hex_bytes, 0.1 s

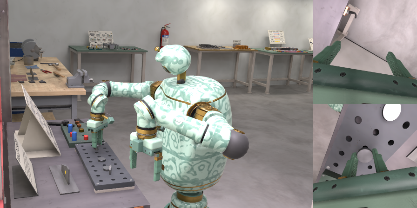R -239 649 1737, 1 100 0, -41 0 -91, 35. L -6 533 1198, 1 100 0, 66 -1 -75, 110. Base. Camera 728, 1 25 97, 100 -6 0

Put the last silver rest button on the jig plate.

800800800800800800C56800800800800800800000800800800
